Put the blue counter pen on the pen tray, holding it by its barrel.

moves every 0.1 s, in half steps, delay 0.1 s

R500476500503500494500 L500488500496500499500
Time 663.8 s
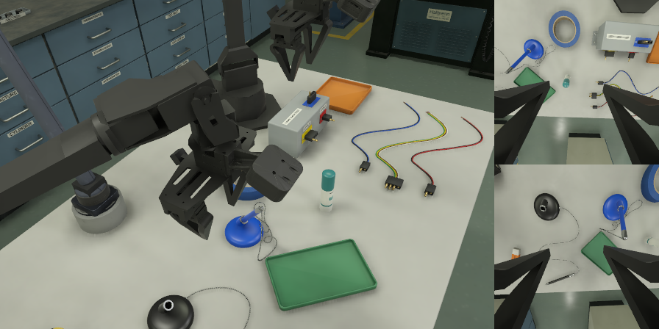C540 R484606343498600499550502587066 L519585412499600502551499586066

R495474493 L493492497494500497500
R490470480503500493500 L481498490491502494496
R479466463 L463514479487504491500
R467458447 L444532465482508488496
R459460435504500491500 L430548452476514485500
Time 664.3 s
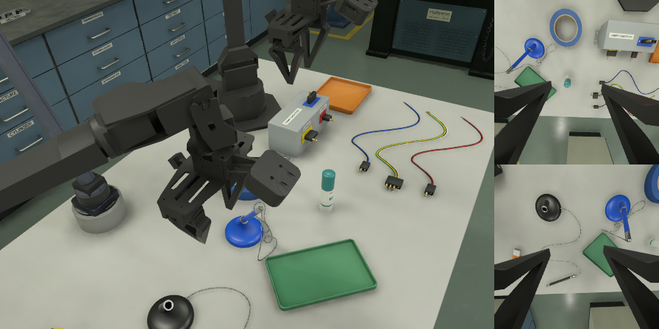C540 R483607342497600499549502587066 L517587410501600500551499586062

R454466432 L420560442471520480497
R456470441 L418564437466524475500
R462472452 L423564436463526472500
R474472466 L432560438461528472500
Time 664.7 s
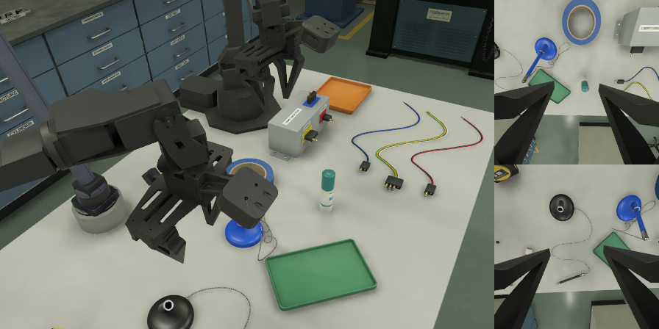C540 R477605333498600499549502587066 L506597402509599489558504581055

L444558440463526470495
L454554442463526469500
L460554445466526467500
L464558444468528465500
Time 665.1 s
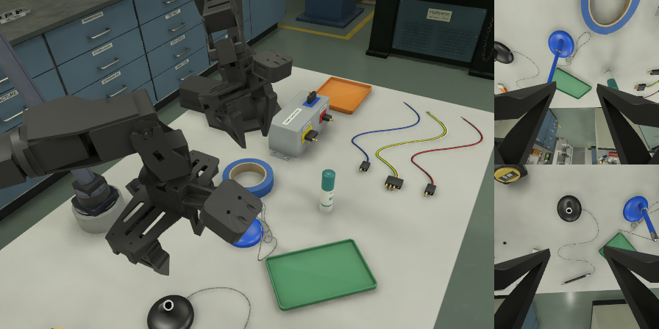C540 R473605330498600499549502587066 L497609393521593469569508572050

L468558445470526466500
L476554444470526466500
L482550444472524466500
L492542446479520473500
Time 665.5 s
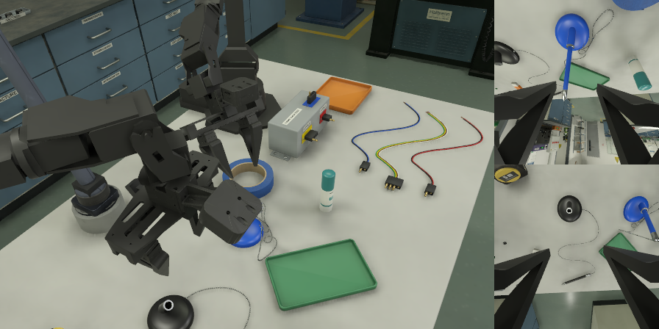C540 R473605330498600499549502587066 L492619385532582452578505562050

L502528449485514483500
L508514461489508492500
hold
L509492483
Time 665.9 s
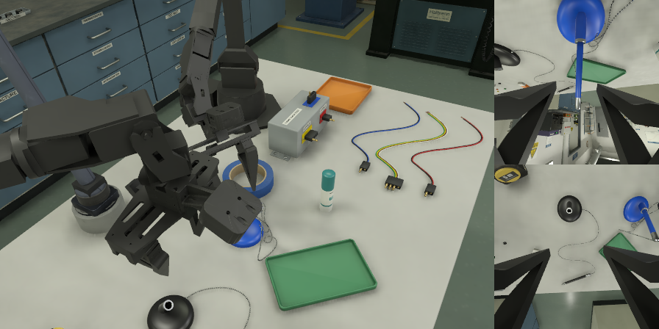C540 R473605330498600499549502587066 L491626378536573442584501555050

hold
L506486491496498501495
L508492489
L515502487496496501489
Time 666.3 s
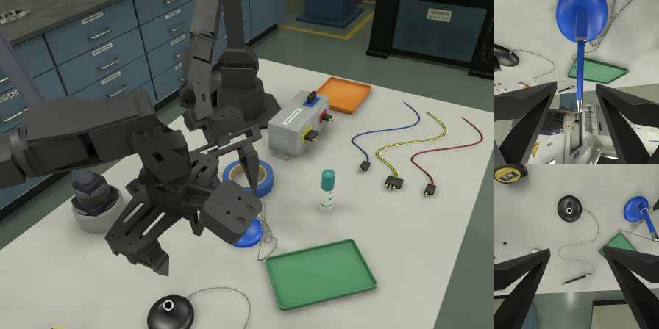C540 R473605330498600499549502587066 L492627377536573442584501554045

L520510481
L523514474493494503489
L522512472
L518508469
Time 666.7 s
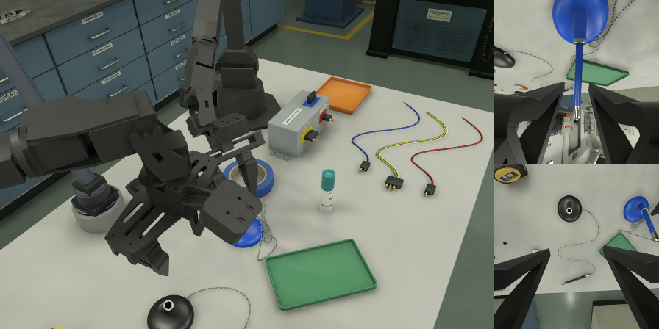C540 R473605330498600499549502587066 L494630375537573443583502556026

L513500474494498501500
L510494480
hold
L505484487494498501475
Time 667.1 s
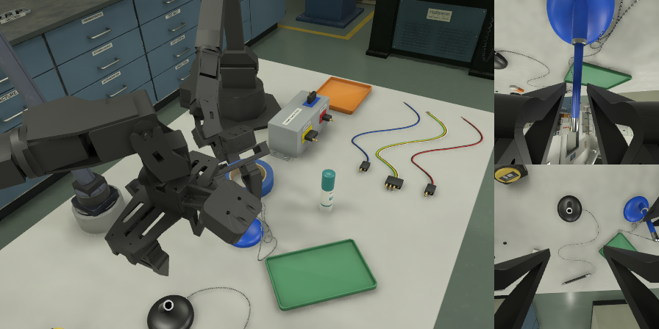C540 R473605330498600499549502587066 L495634373537573443582503557025

L505482487
hold
hold
hold
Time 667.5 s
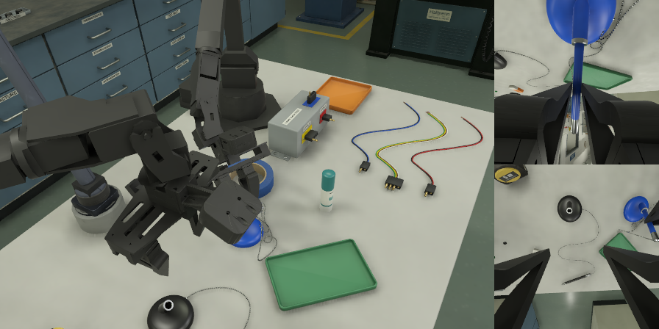C540 R473605330498600499549502587066 L496634373537573443582503557009

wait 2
L507474485
L512460478496500501500
L520442469
L528424459495498503500
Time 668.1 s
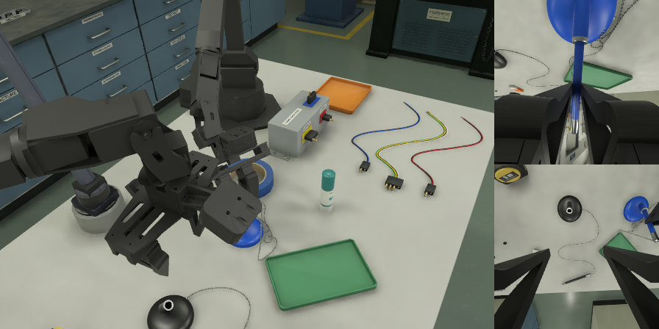C540 R473605330498600499549502587066 L496633372537573443582503557008

L533418455496492511500
L539422455495484524500
L540436459497476536500
L542452463500472543500
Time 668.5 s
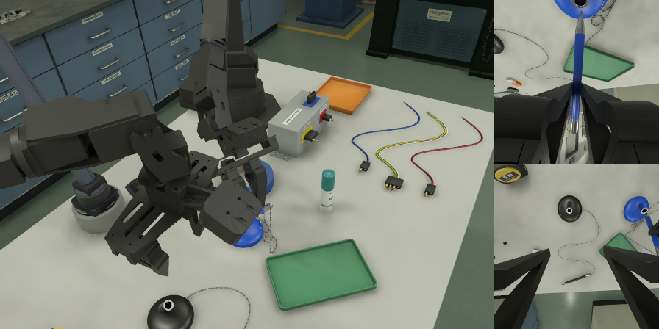C540 R473605330498600499549502587066 L499626367535576445582504558008

L541470467502470545500
L540480471503470545500
L540488473503470545500
L541492475506470544500
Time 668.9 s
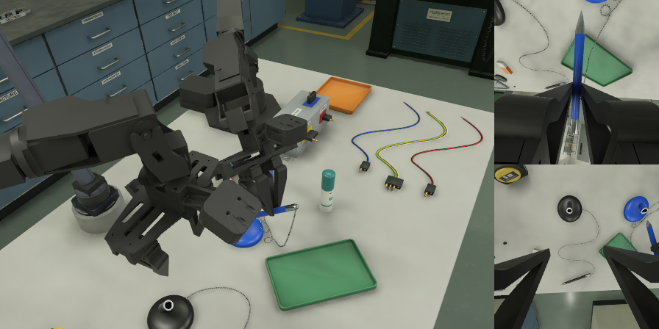C540 R473605330498600499549502587066 L505623363525584452569519570008

L543496478506468542500
L545500480507466540500
L544504482509466540500
L544508484511464539500
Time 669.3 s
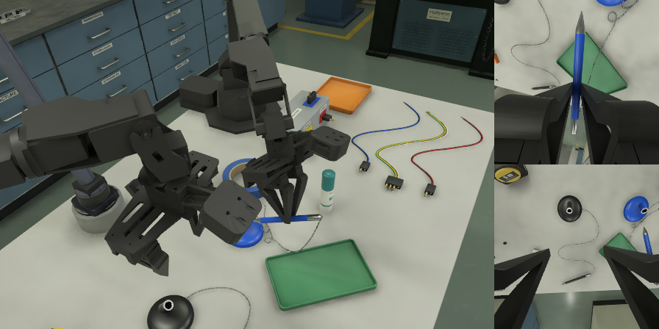C540 R473605330498600499549502587066 L511625361511591461551528581008

L544512484511464539500
L541516486513462537500
L541520486516464536500
L541526488518464534500
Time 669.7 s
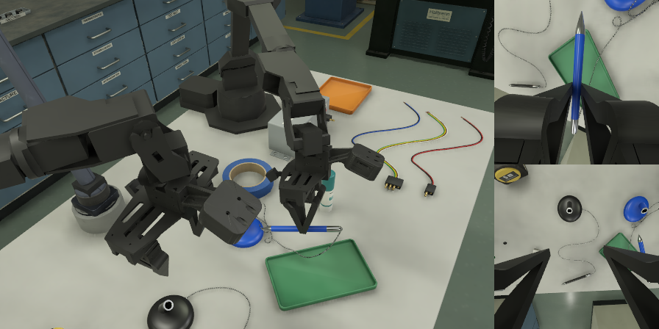C540 R473605330498600499549502587066 L517630360498596471528529592008

L539532487519466530500
L535538488517468528500
L528542491512474521500
L520542494508484514500
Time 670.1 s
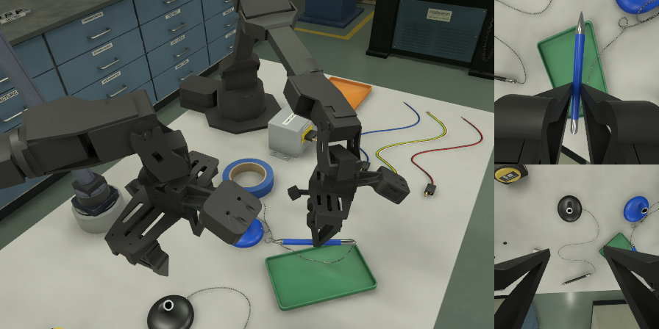C540 R473605330498600499549502587066 L522638359486597482506519598008

L514528492
L510510492
hold
hold
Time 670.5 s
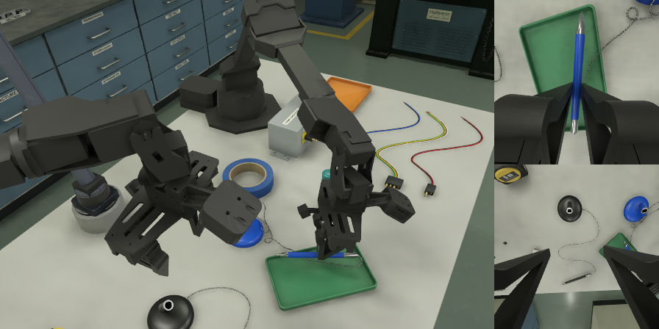C540 R473605330498600499549502587066 L524647359480597487499513599008

L508482489
L508484479
L508486469492496498500
L505490462490496498500
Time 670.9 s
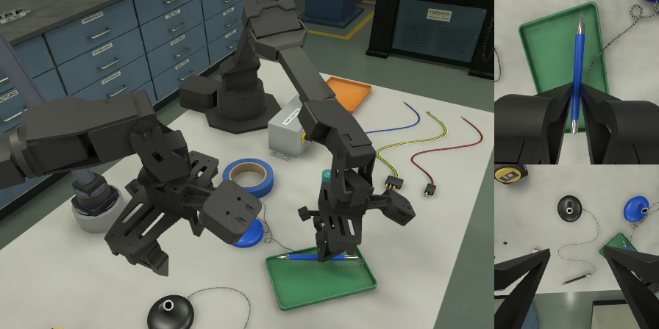C540 R473605330498600499549502587066 L524647359480597486498514599008

L503494462
L501496465
L497496471
hold
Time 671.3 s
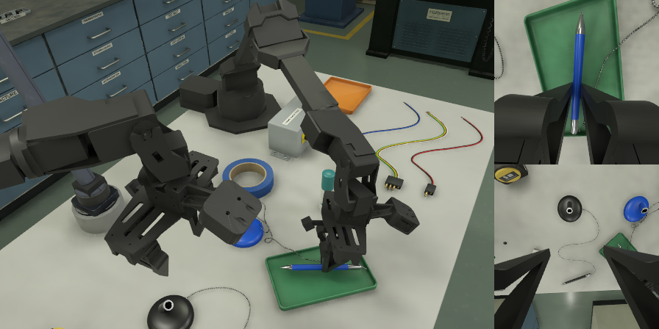C540 R473605330498600499549502587066 L525650355481597485497515599008

hold
hold
hold
L495478485492500498510
L495478485492500498507
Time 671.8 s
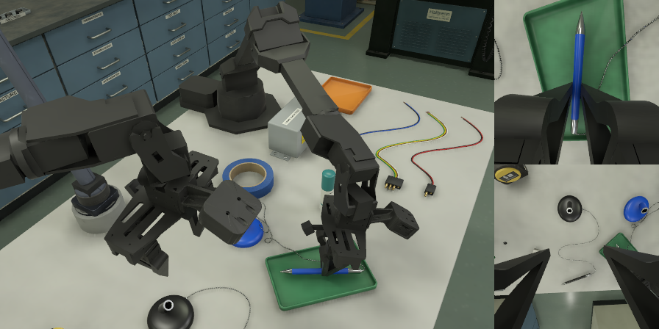C540 R473605330498600499549502587066 L525651354481597485497515599008

hold
hold
L496476491
L497458493
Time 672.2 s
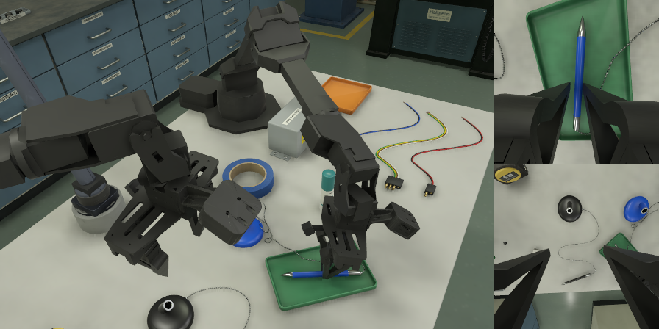C540 R473605330498600499549502587066 L525651354481597483496516599015

L503436496496500497512
L507406497
L513376496491498494539
L515348499
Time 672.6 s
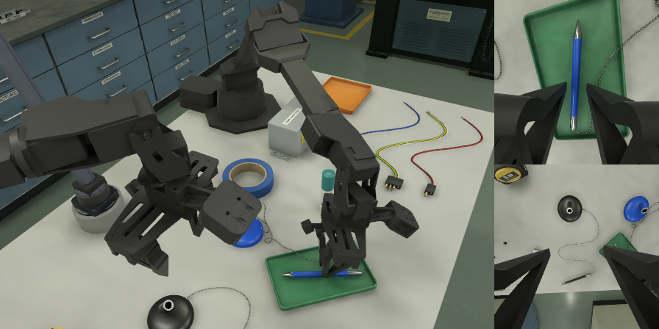C540 R473605330498600499549502587066 L525650355480597486497513599027

L511334506487496493530
L506338511
L502350513489498496500
L498374510
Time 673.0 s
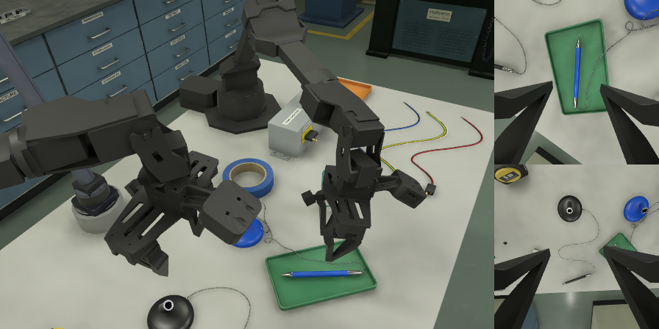C540 R473605330498600499549502587066 L525633357481597486496514599063

L497396507
L499418504
L500434500
hold
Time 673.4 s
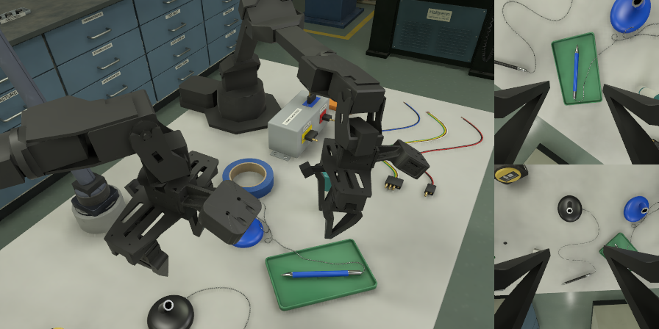C540 R473605330498600499549502587066 L524623359481597486496514599066

hold
hold
hold
hold
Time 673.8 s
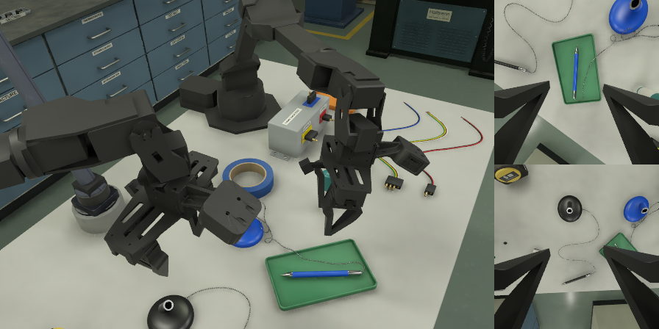C540 R473605330498600499549502587066 L524622359481597486496514599066

hold
hold
hold
hold
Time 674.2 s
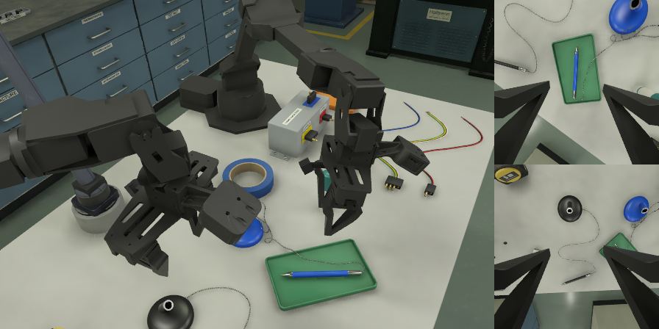C540 R473605330498600499549502587066 L524622359481597486496514599066

done
